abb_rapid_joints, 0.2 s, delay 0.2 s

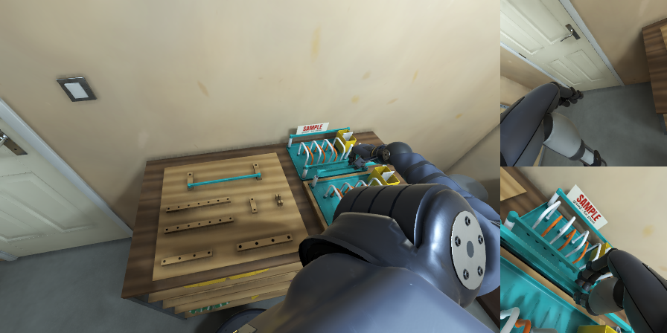R joints -48 45 48 85 61 -37 -10, 243 -733 139, 1 -16 -99, 87 -48 8, 4, tips 15 37 124, 24 56 125, 6 56 126, -10 37 62, -21 40 54. L joints 23 62 9 141 67 -107 42, 392 317 429, 0 0 -100, -100 0 0, 96, tips 15 12 123, 21 -106 124, 4 -106 125, -13 -107 122, -28 -104 102. Torso joints 850. Base. Head -41 49. Camera 109 -52 759, 50 -44 -75, -66 -75 0
T_ROB_R: MoveAbsJ [-48.4,44.9,48.4,84.7,61.5,-36.9,-10.1], vmax, fine, tool0;
T_ROB_R: g_MoveTo 3.9;
T_ROB_R: Set_thumb [15.1,37.1,124.4];
T_ROB_R: Set_index [23.5,56.2,125.1];
T_ROB_R: Set_middle [6.5,55.8,125.6];
T_ROB_R: Set_ring [-9.8,37.2,62.2];
T_ROB_R: Set_little [-21.2,39.7,54.0];
T_ROB_L: MoveAbsJ [23.3,61.5,8.8,140.7,67.0,-107.0,41.5], vmax, fine, tool0;
T_ROB_L: g_MoveTo 96.0;
T_ROB_L: Set_thumb [15.0,12.0,123.1];
T_ROB_L: Set_index [21.1,-105.7,124.2];
T_ROB_L: Set_middle [4.0,-106.2,125.3];
T_ROB_L: Set_ring [-12.6,-106.9,121.6];
T_ROB_L: Set_little [-28.2,-104.4,102.2];
Set_torso [850.2];
Set_base [0.0,0.0,0.0];
Set_head [-41.3,48.7];

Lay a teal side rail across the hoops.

T_ROB_R: MoveAbsJ [-47.6,44.6,47.2,84.0,60.7,-36.0,-10.3], vmax, fine, tool0;
T_ROB_R: g_MoveTo 0.0;
T_ROB_R: Set_thumb [16.0,46.5,121.3];
T_ROB_R: Set_index [22.7,52.1,123.7];
T_ROB_R: Set_middle [5.7,51.8,123.6];
T_ROB_R: Set_ring [-9.9,37.2,62.4];
T_ROB_R: Set_little [-21.0,39.7,53.9];
T_ROB_L: MoveAbsJ [23.2,61.5,8.8,140.7,67.0,-107.0,41.5], vmax, fine, tool0;
Set_base [0.0,-0.3,0.0];
